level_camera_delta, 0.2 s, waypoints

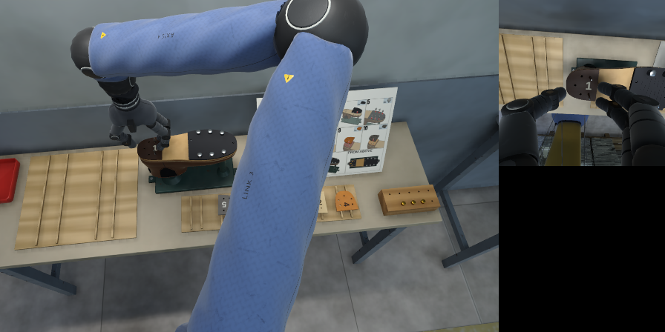R -265 871 522, 1 100 0, 99 -1 11, 54, tips 0 -39 176, 15 37 178, -15 37 178. Base. Camera 1898, 2 89 46, 100 -2 0

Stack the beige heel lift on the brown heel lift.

R512496497500500500501t500500500i500500500m500500500 B500500500
